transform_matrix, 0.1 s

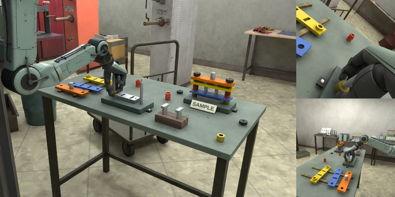R 379 263 53, 0 -1 -100, 74 67 -1, 23, tips 20 33 149, 31 76 150, 8 75 150, -14 51 67. Base. Camera 218 -998 507, 24 90 -36, 97 -24 4
matrix: -0.675 0.738 -0.001 0.379 0.738 0.675 -0.009 0.263 -0.006 -0.007 -1.000 0.053; gripper: 0.023; thumb: 0.020 0.033 0.149; index: 0.031 0.076 0.150; middle: 0.008 0.075 0.150; ring: -0.014 0.051 0.067
base: 0.000 0.000 0.000

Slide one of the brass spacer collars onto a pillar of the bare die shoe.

matrix: -0.675 0.738 -0.001 0.379 0.738 0.675 -0.009 0.264 -0.006 -0.006 -1.000 0.053; gripper: 0.035; thumb: 0.020 0.026 0.149; index: 0.031 0.084 0.150; middle: 0.008 0.085 0.150; ring: -0.014 0.050 0.071
